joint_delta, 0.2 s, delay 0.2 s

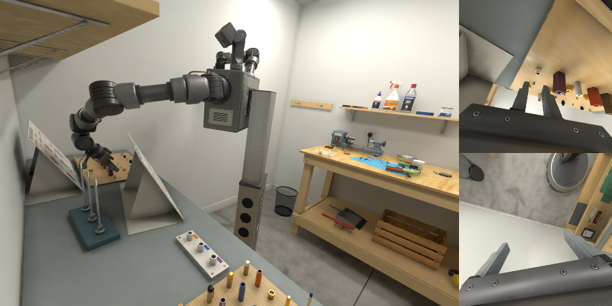R joints -2 133 5 110 -74 40 119, 359 -529 1316, 0 0 -100, 0 100 0, 110. L joints 78 43 -113 65 -49 41 16, 538 325 924, -14 -60 -79, 97 -23 0, 26. Torso joints 868. Base. Camera -301 1072 1341, 29 -92 -28, -94 -33 9

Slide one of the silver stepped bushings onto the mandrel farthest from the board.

R499500501500500500501500 L473485497469517505489500 B500500500
